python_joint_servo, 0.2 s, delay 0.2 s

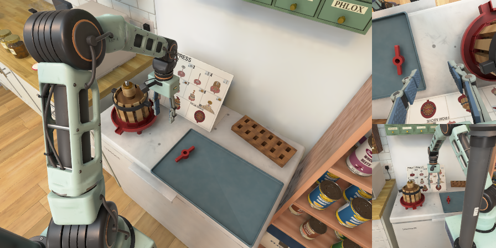R joints -31 31 -22 98 15 59 8, 494 134 167, -8 2 -100, 7 100 1, 62. Torso joints 407. Base. Camera 27 -236 815, 55 32 -77, 51 -86 1
arm.servo_j([-0.547, 0.533, -0.378, 1.712, 0.262, 1.024, 0.133])
arm.gripper.move(0.062)
torso.move(0.407)
base.move(0.000, 0.000, 0.000)

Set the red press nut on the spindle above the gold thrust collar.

arm.servo_j([-0.280, 0.480, -0.212, 1.979, 0.128, 0.718, -0.821])
arm.gripper.move(0.122)
